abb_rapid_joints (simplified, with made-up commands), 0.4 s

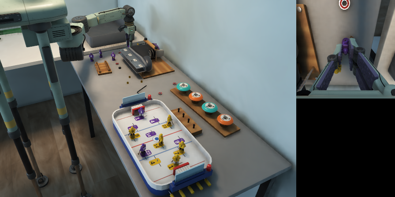R joints -75 90 87 69 -89 -93 6, 707 412 815, 0 0 -100, -1 100 0, 12. Torso joints 621. Base. Camera 52 -1257 1608, 35 73 -59, 90 -43 0
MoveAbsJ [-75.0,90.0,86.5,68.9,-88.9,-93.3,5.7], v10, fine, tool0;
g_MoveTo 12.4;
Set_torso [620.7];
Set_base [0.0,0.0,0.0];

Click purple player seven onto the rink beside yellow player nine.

MoveAbsJ [-75.0,91.1,85.3,68.8,-89.5,-94.8,5.6], v40, fine, tool0;
g_MoveTo 0.1;
Set_base [-0.1,-0.2,0.0];
